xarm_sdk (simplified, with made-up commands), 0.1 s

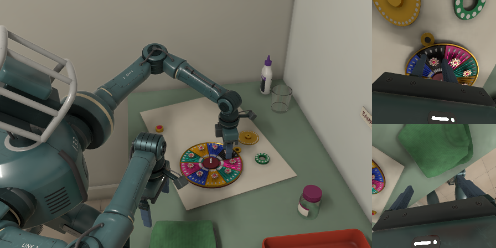R 349 45 153, 0 0 -100, 0 -100 0, 110. L 444 440 31, 0 0 -100, 42 -91 0, 39. Base. Camera 672 -567 963, -28 73 -62, 94 33 -3
right.set_servo_cartesian([349.2, 45.1, 152.6, 180.0, 0.0, 0.0])
right.set_gripper_position(850)
left.set_servo_cartesian([443.9, 439.9, 31.3, -179.9, -0.1, 25.0])
left.set_gripper_position(301)
base.move(0.0, 0.0, 0.0)

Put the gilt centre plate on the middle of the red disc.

left.set_servo_cartesian([443.9, 439.9, 36.3, -179.9, -0.1, 25.0])
base.move(-0.1, 0.0, 0.0)
